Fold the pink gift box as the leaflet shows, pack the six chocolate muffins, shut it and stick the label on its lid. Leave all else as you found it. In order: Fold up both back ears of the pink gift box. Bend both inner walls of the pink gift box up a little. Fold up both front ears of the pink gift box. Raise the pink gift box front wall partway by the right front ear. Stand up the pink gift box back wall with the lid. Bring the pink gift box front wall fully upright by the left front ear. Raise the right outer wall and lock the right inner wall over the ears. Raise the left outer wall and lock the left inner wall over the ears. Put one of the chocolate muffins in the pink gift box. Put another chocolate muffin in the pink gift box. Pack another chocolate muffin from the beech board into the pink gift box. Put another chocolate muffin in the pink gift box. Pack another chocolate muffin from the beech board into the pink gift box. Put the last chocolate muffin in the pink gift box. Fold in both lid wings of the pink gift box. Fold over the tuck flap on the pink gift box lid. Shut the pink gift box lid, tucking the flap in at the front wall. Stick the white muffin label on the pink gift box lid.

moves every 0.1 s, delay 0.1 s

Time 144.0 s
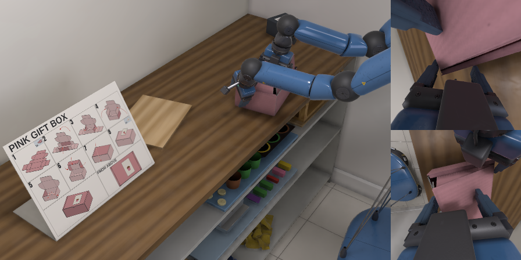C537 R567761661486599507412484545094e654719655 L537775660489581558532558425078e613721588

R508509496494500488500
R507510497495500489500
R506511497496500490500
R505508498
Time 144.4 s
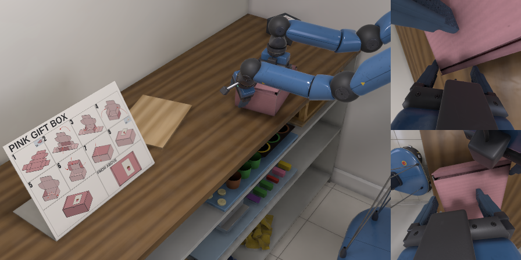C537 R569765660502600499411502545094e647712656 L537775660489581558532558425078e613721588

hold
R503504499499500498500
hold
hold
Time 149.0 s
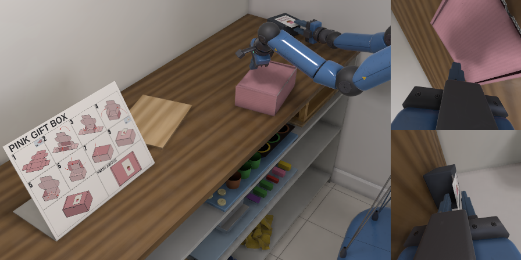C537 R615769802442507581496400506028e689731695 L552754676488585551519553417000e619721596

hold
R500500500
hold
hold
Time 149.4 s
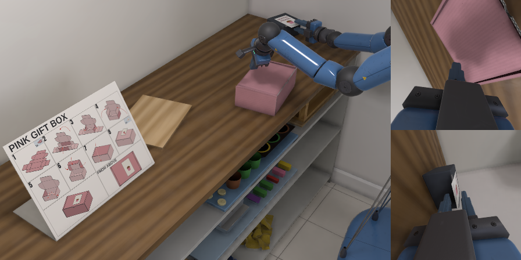C537 R615769802442507581496400506018e690731694 L552754676489585551519553417000e619721596

hold
hold
hold
R501491498 L498500495
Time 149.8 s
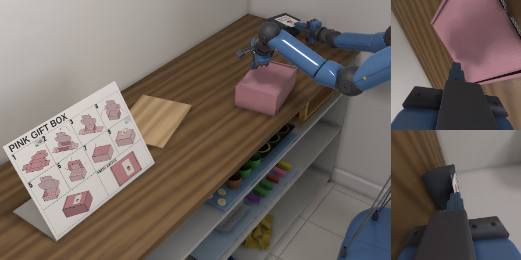C537 R615768802442507581496400505000e690731695 L552754676488585551519553417000e619721596

R502480497 L496500491
R505468493500501500500 L497499492
R507461488501502500500
R504459476
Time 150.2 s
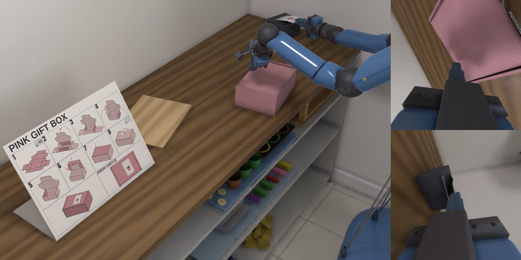C537 R615761801442507581496400506000e693734690 L550754673489585551519553417000e619722595

R498463462499500499500
R489478449498496499500 L500500501
R483492440498494499500
R480499436498493499500
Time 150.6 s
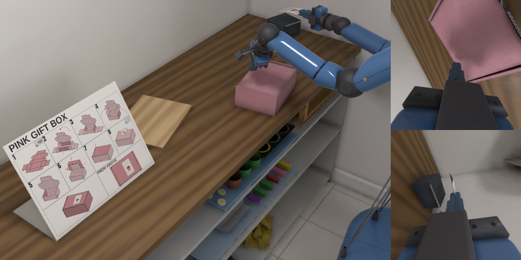C537 R614747785441509581494400507000e699741676 L550754673489585551519553417000e619722595

R479500436498492499500
R479500436498492499500
R479501436498492498500
R479501435498491498500
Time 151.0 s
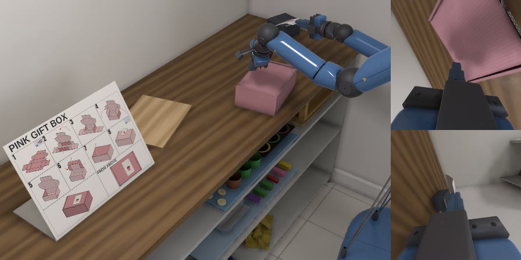C537 R604746754433514573491401510000e707745661 L550754673489585551519553417000e619722595

R479501435498491498500
R479501436498491498500
R479501435498491498500
R479501434498491498500
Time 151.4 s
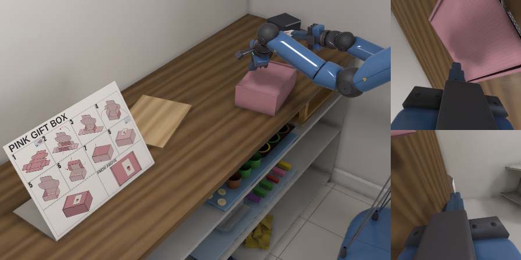C537 R596747730426518564487402512000e711746656 L550754673488585551519553417000e619722595

R479501435498491498500
R479501435498491497500
R479501434498491497500
R479501434499491497500
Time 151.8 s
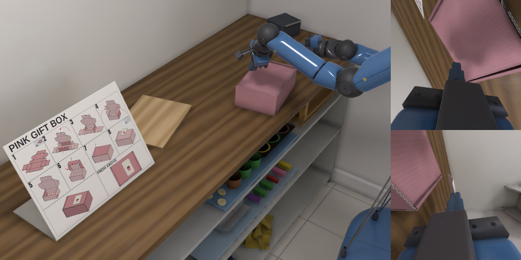C537 R587747701419523554481403513000e712746654 L550754673488585551519553417000e619722595

R480501439499491496500
R487501462
R495500487499498499500
hold
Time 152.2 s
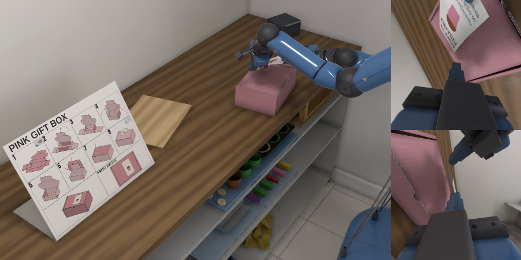C537 R579747678415527545476404512000e708746652 L550754673488585551519553417000e619722595

hold
R500500500
hold
R498505501 L504502508
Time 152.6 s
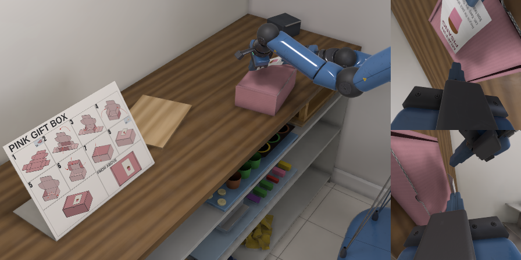C537 R579747678415528545475404513000e708746652 L550754673488585551519553417000e619722595

R495514504 L511505525
R496520505500500499500 L516507537
R501521503499500498500 L517508540
R504521500498500497500 L513511531
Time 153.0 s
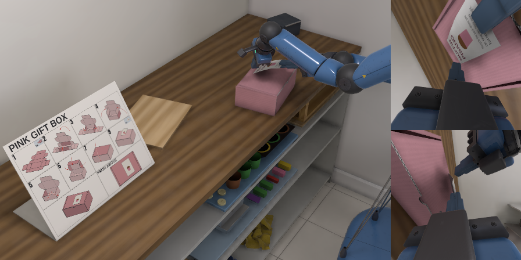C537 R578753679415528545475404513000e707745652 L554756682489585551519553417000e620720600

R504520498498500496500 L507516514
R503514497498500496500 L501518501
R501507498 L500515498
L500509499
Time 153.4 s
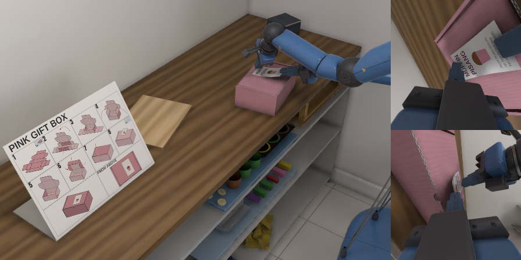C537 R579761679417534544470406516000e708746653 L558762691489585551519552417000e621718604

L500504500
hold
hold
R500499499500500500513
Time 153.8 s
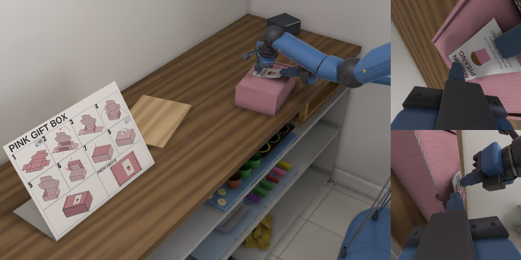C537 R579761678417534544470406516000e708745652 L558764690488585552519553417000e621718603

hold
hold
R500500500
R500500500
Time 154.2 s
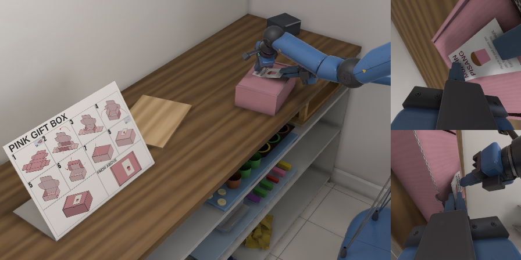C537 R579761678417534544470406516013e708746652 L558764690488585552519553417000e621718604

hold
R510500495
R530499486
R533510484
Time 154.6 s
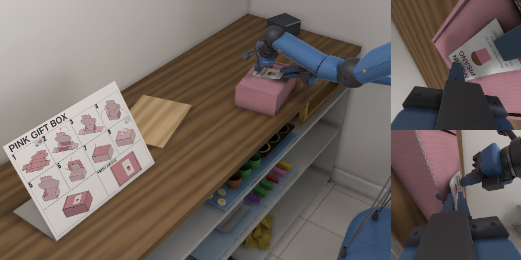C537 R583761676417534544470406516013e714746652 L558764690488585552519553417000e621718604

R518531492
R502536499 L501504499
R495524502 L503504499
R495509502 L509504496
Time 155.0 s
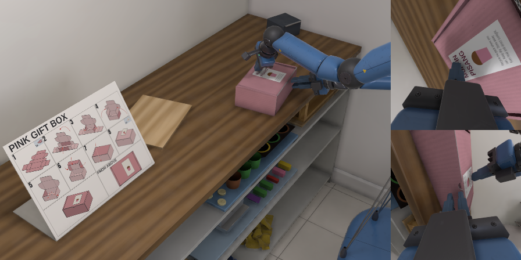C537 R590771673417534544470406516013e718746652 L558764690488585552518553417000e621718603

R498502501 L518505491
L526506487
L528506487
L527506487
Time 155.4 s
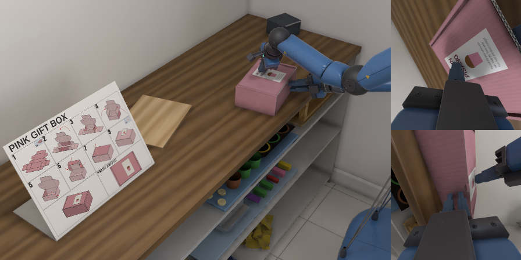C537 R588773673417534544470406516013e717746652 L565764687487584552518554418000e628726598

L525506487
L525506487
L526506487
L522506490
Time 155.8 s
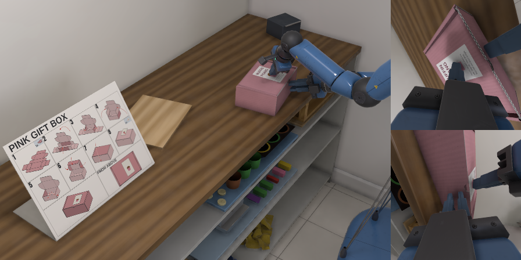C537 R589773673417534544470406516013e717746652 L574764682486584553518554418000e636733592

L513505494
hold
L503505499
hold
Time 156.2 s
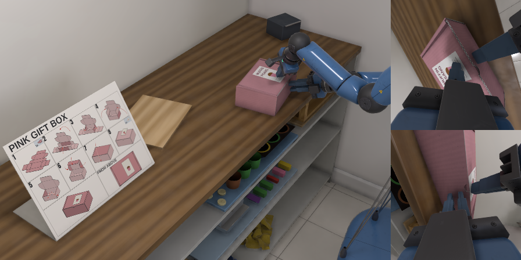C537 R589773673417534544470406516013e717746652 L578765680487584552518554418000e637734591

R505498498 L503499496
R514494493 L505489490
R523487499500500500540 L502479479500500499540
R528478515500500500540 L497473467500500500540
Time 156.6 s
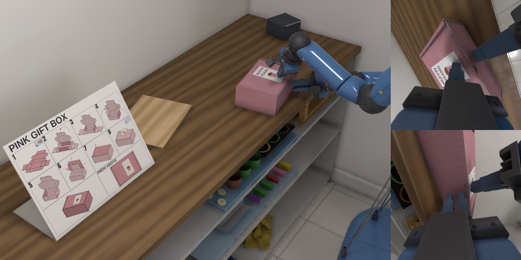C537 R591772672417534544470406516013e720746653 L579763678488585552518553417000e638734590

R529474528500500500540 L493473459500500500540
R529473532500500501540 L492473457500500499540
R528474533500500501534 L491474457500500499540
R528474533 L491473458499500500540
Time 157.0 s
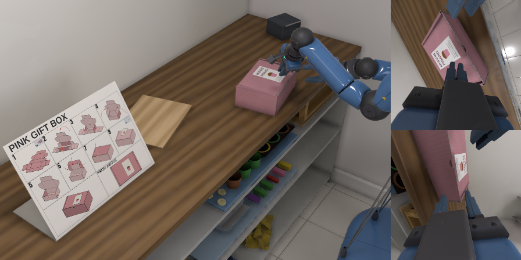C537 R604762682417534543470406516050e732745652 L577751662488585552519553418015e637737584

R522480525 L494480467499500500540
R510490511 L497490484500500500526
hold
hold
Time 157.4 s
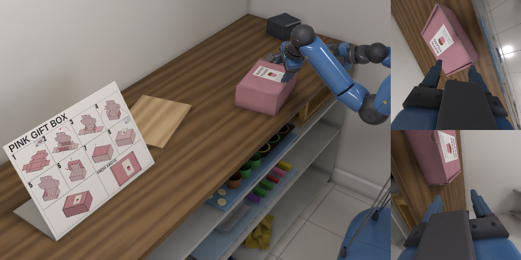C537 R613753692417534543470406516070e739744647 L574743648488585552519553418070e635737580

hold
R500500500
hold
L501499500
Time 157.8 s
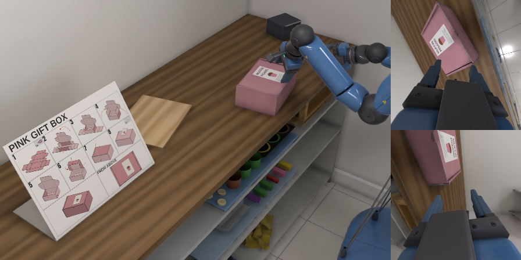C537 R613754692417534544470406516070e739744647 L573743649488585552519553417070e635737580

R501500500
hold
hold
hold
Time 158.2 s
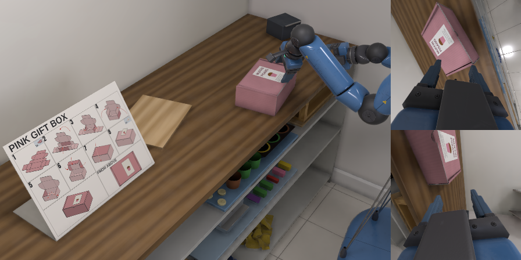C537 R613754692417534544470406516070e739743647 L574743649488585552519553417070e635737580

hold
hold
hold
hold
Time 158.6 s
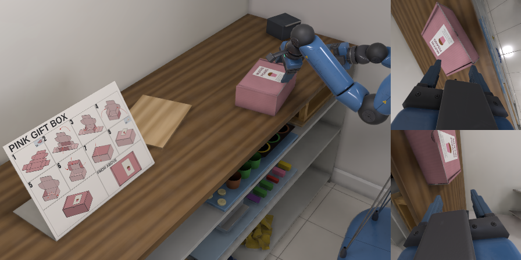C537 R613754692417534544470406516070e739743647 L574743649488585552519553417070e635737580

hold
hold
hold
hold
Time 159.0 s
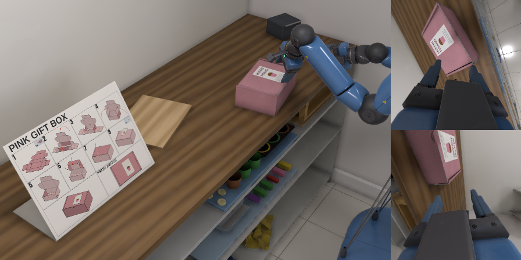C537 R613754692417534544470406516070e739743647 L574743649488585552519553417070e635737580

done
